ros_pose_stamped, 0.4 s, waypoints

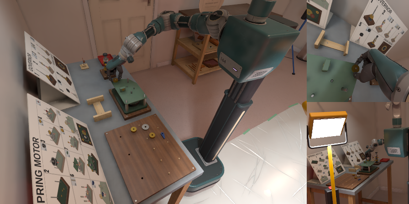R 542 -302 95, -1 1 -100, 98 -21 -1, 11, tips 11 28 125, 20 64 125, 7 45 69, -10 42 62, -21 40 56. Base. Camera 658 471 671, -30 -65 -70, -93 36 7
pose: {position: {x: 0.5425, y: -0.3024, z: 0.0947}, orientation: {x: -0.779, y: -0.626, z: 0.003, w: 0.006}}
gripper: {position: 0.0111}
thumb: {thumb_x: 0.0113, thumb_y: 0.0283, thumb_z: 0.1246}
index: {index_x: 0.0200, index_y: 0.0639, index_z: 0.1255}
middle: {middle_x: 0.0067, middle_y: 0.0450, middle_z: 0.0689}
ring: {ring_x: -0.0097, ring_y: 0.0419, ring_z: 0.0619}
little: {little_x: -0.0211, little_y: 0.0405, little_z: 0.0561}
base: {forward: 0.0000, left: 0.0000, turn_left: 0.000}

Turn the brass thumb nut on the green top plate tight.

pose: {position: {x: 0.5422, y: -0.3020, z: 0.0949}, orientation: {x: -0.780, y: -0.626, z: 0.004, w: 0.006}}
gripper: {position: 0.0151}
thumb: {thumb_x: 0.0163, thumb_y: 0.0238, thumb_z: 0.1239}
index: {index_x: 0.0149, index_y: 0.0686, index_z: 0.1251}
middle: {middle_x: 0.0066, middle_y: 0.0449, middle_z: 0.0690}
ring: {ring_x: -0.0097, ring_y: 0.0418, ring_z: 0.0620}
little: {little_x: -0.0207, little_y: 0.0406, little_z: 0.0561}
base: {forward: -0.0001, left: 0.0000, turn_left: 0.000}
